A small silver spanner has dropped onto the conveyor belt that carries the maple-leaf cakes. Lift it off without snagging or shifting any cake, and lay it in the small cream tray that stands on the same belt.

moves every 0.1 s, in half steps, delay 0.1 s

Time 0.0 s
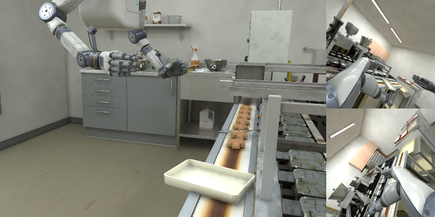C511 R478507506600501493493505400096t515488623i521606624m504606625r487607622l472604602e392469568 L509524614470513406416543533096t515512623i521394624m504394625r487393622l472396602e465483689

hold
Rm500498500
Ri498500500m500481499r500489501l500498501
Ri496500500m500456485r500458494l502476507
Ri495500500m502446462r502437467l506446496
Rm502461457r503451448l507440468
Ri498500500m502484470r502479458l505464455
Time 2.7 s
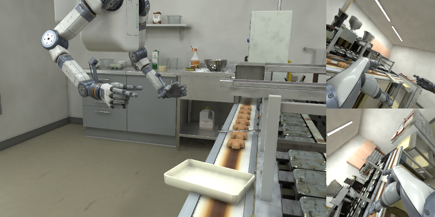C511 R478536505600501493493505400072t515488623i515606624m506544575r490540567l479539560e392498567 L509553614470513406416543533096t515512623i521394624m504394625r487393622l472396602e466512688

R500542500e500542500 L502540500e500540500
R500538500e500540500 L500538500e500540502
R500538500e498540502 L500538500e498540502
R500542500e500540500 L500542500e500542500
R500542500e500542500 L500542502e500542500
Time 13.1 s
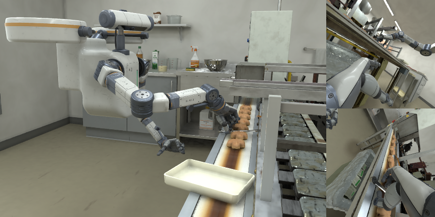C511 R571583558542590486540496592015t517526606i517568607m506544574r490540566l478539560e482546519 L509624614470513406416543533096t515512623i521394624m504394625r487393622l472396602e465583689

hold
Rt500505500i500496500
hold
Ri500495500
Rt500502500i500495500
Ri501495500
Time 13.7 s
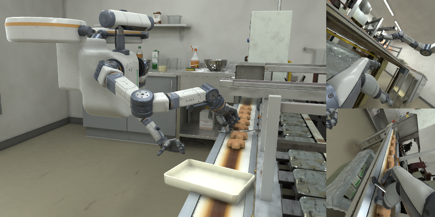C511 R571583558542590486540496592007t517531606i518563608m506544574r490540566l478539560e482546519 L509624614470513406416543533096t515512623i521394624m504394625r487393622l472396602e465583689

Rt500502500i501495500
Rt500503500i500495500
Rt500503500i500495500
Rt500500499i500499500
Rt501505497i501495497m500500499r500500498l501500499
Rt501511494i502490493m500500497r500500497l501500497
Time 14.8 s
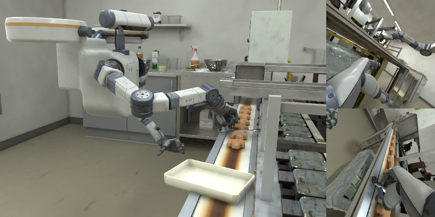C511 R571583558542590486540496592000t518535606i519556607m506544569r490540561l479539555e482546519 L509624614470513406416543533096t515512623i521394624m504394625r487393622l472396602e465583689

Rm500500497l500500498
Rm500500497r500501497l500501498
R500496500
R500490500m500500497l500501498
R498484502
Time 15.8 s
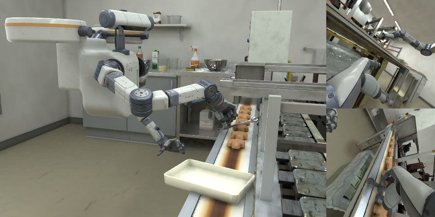C511 R569579558542590486540496592000t518534607i519554606m506545564r490542557l478541551e481545517 L509624614470513406416543533096t515512623i521394624m504394625r487393622l472396602e465583689

Rm500499504r500499503l501499503
Rm500500504r500499503l501499503
R498498500m500500503r500499503
R488494490500506500500m500500502l500500502
R477490475502512500500m500500502
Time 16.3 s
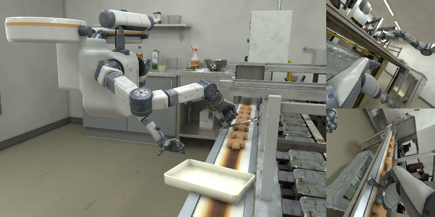C511 R569579558542590485540496592000t518534607i519555607m506544568r490541561l479540555e480545516 L509624614470513406416543533096t515512623i521394624m504394625r487393622l472396602e465583689

R469488455502516502500
R464488437500518502500
R462488419500520502500
R462488407500520502500
R463488401500518502500
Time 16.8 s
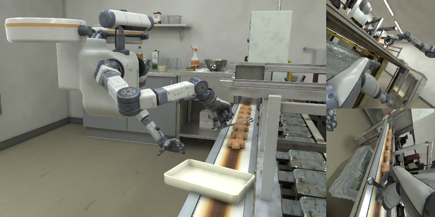C511 R558575539537590479556496582000t518534607i519555607m506544570r490541562l478540556e467542508 L509624614470513406416543533096t515512623i521394624m504394625r487393622l472396602e465583689

R463488401500518500500
R465490401502518500500
R465490401502516502500e452478483
R467492399500516502500e458478487
R467490397500518502500
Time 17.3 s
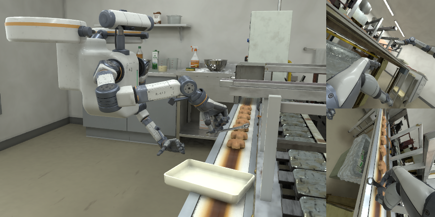C511 R549573514533591475568496573000t518534607i519555607m506544570r490541562l478540556e452537503 L509624614470513406416543533096t515512623i521394624m504394625r487393622l472396602e465583689

R467492399500518502500
R467492399500518502500
R469492401500516502500
R469494399500516502500
R469494397500518500500
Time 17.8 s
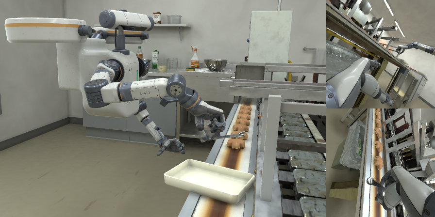C511 R540570486527592471579496561000t518534607i519555607m506544570r490541562l478540556e447535502 L509624614470513406416543533096t515512623i521394624m504394625r487393622l472396602e465583689

R469494397500518500500
R469494399500520500500
R469496401498520502500
R472498409498518502500
R476502421500518502500
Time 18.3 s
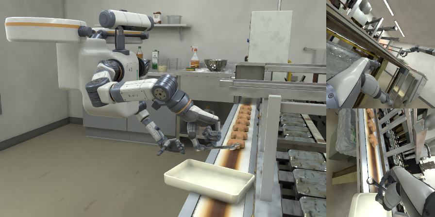C511 R530569456521592467589496545000t518534607i519555607m506544570r490541562l478540556e452533502 L509624614470513406416543533096t515512623i521394624m504394625r487393622l472396602e465583689

R480504438500518500500
R485504456498514500500
R491502476498508500500
hold
hold
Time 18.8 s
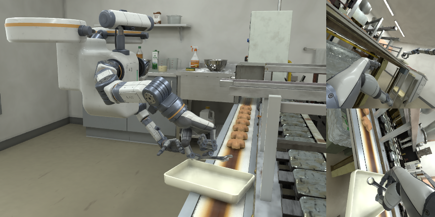C511 R527570446518592465593496536000t518534607i519555607m506544570r490541562l478540556e458532503 L509624614470513406416543533096t515512623i521394624m504394625r487393622l472396602e465583689

hold
hold
R500504498
R502508498
R502508500498500500500
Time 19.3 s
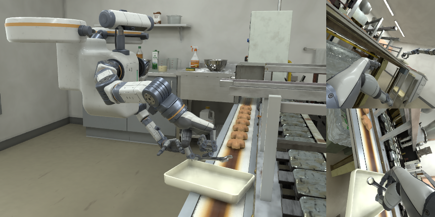C511 R527571445518592465593496536000t518534607i519555607m506544570r490541562l478540556e458532503 L509624614470513406416543533096t515512623i521394624m504394625r487393622l472396602e465583689

R502508500498498500500
R500508498498498500500
R502508498
R502508498498500500500
R502508498
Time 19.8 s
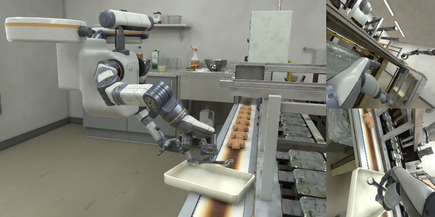C511 R527573445518591463593497537000t518534606i519555607m506544570r490541562l478540556e458533503 L509624614470513406416543533096t515512623i521394624m504394625r487393622l472396602e465583689

R500510500498498500500
R500510500
R500510500
R500510500
R500510500
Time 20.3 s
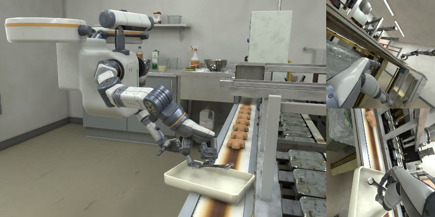C511 R527576445518591463593497538000t518534606i519555607m506544570r490541562l478540556e459534503 L509624614470513406416543533096t515512623i521394624m504394625r487393622l472396602e465583689

R500510500
R500512500i500498500
R500512500
R500510500
R500508500
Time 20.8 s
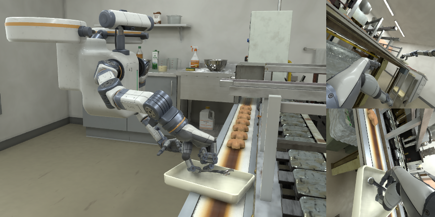C511 R527579445518591463593497538000t518534606i519556608m506544570r490541562l478540556e459535504 L509624614470513406416543533096t515512623i521394624m504394625r487393622l472396602e465583689

R500510500
R500512500
R500512500
R500510500
R500510500
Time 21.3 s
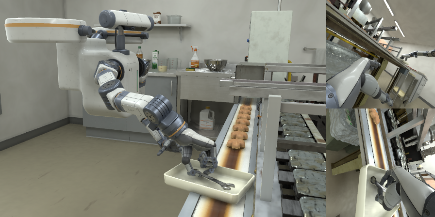C511 R527582445518591463593497538001t518534606i518557609m506544570r490541562l478540556e459536504 L509624614470513406416543533096t515512623i521394624m504394625r487393622l472396602e465583689

R500510500i501495498
R500510500t500505497i501495497m500500499
R500500500
Rt500506496i501494497r500501499l501500499
hold
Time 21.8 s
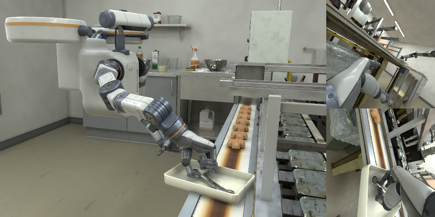C511 R528583445518591463593497538001t518534606i518557608m507544569r490541562l479540556e460537504 L509624614470513406416543533096t515512623i521394624m504394625r487393622l472396602e465583689

Rt500508496i501492496m500500499
hold
Rt501509495i502491495m500500498r500500499l500500499
Rt501509496i502491496
Rt500504498i501496498m500500499
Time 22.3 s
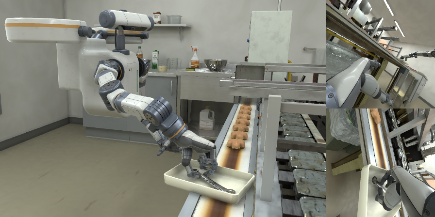C511 R527583445518591463593497538001t518534606i519556608m507544567r490541560l479540555e460537504 L509624614470513406416543533096t515512623i521394624m504394625r487393622l472396602e465583689

Rt500499500i500501500m500500501r500500501l500500501
Rt500497500i499503500
Rt500495500i499504500
Rt500494501i499507499m500500503r500500502l500500501
Rt500498500m500500504l500500502
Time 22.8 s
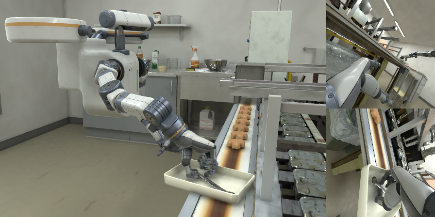C511 R527583445518591463593497538008t518529606i518561608m507544569r490541562l478540556e460537504 L509624614470513406416543533096t515512623i521394624m504394625r487393622l472396602e465583689

Rm500500504r500500502
Rt500501500m500500503r500500502l500500502
R498490500r500500502
R498476502498500498500
R494456508494500496500m500500501r500499501l501499501
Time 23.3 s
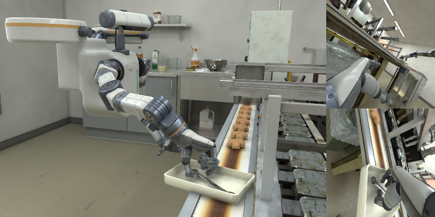C511 R527580445518591462593497538010t518529606i518565607m507544573r490541565l478540558e458536504 L509624614470513406416543533096t515512623i521394624m504394625r487393622l472396602e465583689

R490442516492500496500r500499501
R481438527492502496500
R471440541490502494500
R465448551490500492500
R464456559490498494500
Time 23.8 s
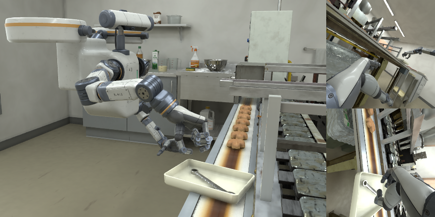C511 R521564453522586453593496537010t518529606i518565607m507544574r490540566l479539559e435530501 L509624614470513406416543533096t515512623i521394624m504394625r487393622l472396602e465583689

R465468557490498496500
R469478549492498496500
R477486537496498496500
R488494518
R498500504500500500500
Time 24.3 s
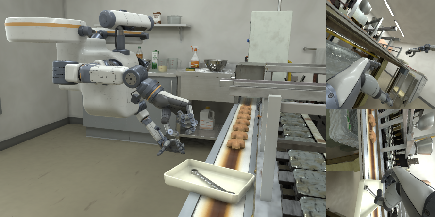C511 R514558464525582448593496538010t518529606i518565607m507544574r490540566l479539559e420518505 L509624614470513406416543533096t515512623i521394624m504394625r487393622l472396602e465583689

hold
hold
hold
hold
hold
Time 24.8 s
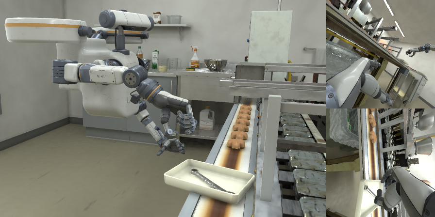C511 R514559464524582448593496537010t518529606i518565607m507544574r490540566l479539559e420518505 L509624614470513406416543533096t515512623i521394624m504394625r487393622l472396602e465583689

hold
hold
hold
hold
hold
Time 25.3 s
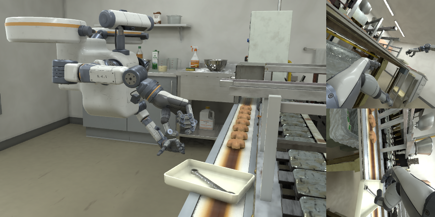C511 R514559464524582448593496537010t518529606i518565607m507544574r490540566l479539559e420518504 L509624614470513406416543533096t515512623i521394624m504394625r487393622l472396602e465583689

done
